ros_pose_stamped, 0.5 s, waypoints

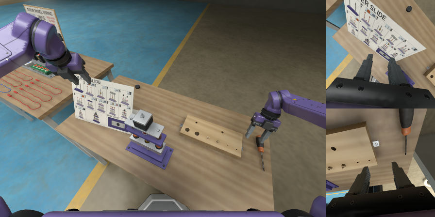R 417 -460 129, -39 18 -90, -43 -90 1, 54. L 546 331 384, 34 6 -94, 17 -99 0, 38. Base. Head 0 50. Camera 127 0 702, 64 0 -77, 0 -100 0
right_pose: {position: {x: 0.4173, y: -0.4600, z: 0.1288}, orientation: {x: -0.952, y: 0.217, z: 0.213, w: 0.044}}
right_gripper: {position: 0.0535}
left_pose: {position: {x: 0.5457, y: 0.3314, z: 0.3840}, orientation: {x: -0.981, y: -0.084, z: -0.175, w: 0.016}}
left_gripper: {position: 0.0382}
base: {forward: 0.0000, left: 0.0000, turn_left: 0.000}
head: {pan: -0.001, tilt: 0.872}

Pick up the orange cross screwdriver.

right_pose: {position: {x: 0.4419, y: -0.5662, z: 0.0606}, orientation: {x: -0.954, y: 0.149, z: 0.256, w: 0.042}}
left_pose: {position: {x: 0.5458, y: 0.3315, z: 0.3838}, orientation: {x: -0.981, y: -0.084, z: -0.175, w: 0.016}}
